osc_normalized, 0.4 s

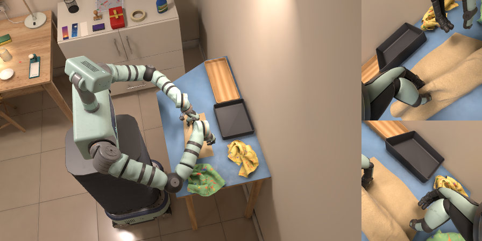R 503 -111 76, -42 10 -90, 91 -2 -42, 35, tips 12 16 104, 18 63 105, 4 63 105. L 461 37 31, -35 -12 -93, -94 4 35, 7, tips 13 -27 105, 17 -47 106, 3 -47 106. Base. Camera 356 -902 1616, 3 53 -85, 98 -20 -9

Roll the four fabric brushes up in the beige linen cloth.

[0.000, 0.000, 0.000, 0.000, 0.000, 0.000, 0.13, 0.000, 0.000, 0.000, 0.000, 0.000, 0.000, 0.000, 0.000, 0.000, 0.001, 0.004, -0.004, -0.004, -0.005, -0.001, 0.91, -0.001, -0.007, -0.002, 0.001, 0.006, -0.001, 0.000, 0.008, 0.000, 0.000, 0.000, 0.000]
